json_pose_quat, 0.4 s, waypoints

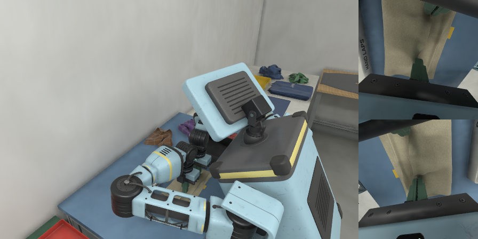R 364 -47 28, 0 2 -100, 100 0 0, 2. L 364 62 26, 0 1 -100, -100 0 0, 0. Base. Camera -28 707 821, 47 -72 -50, -84 -54 -1
{"right": {"position": [0.364, -0.047, 0.028], "rotation": [0.006, -0.708, -0.706, -0.006], "gripper": 0.002}, "left": {"position": [0.364, 0.062, 0.026], "rotation": [0.002, -0.706, 0.708, 0.005], "gripper": 0.000}, "base": [0.000, 0.000, 0.000]}

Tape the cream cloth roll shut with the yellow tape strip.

{"right": {"position": [0.363, -0.047, 0.025], "rotation": [0.009, -0.708, -0.706, -0.002], "gripper": 0.010}, "left": {"position": [0.363, 0.062, 0.024]}}
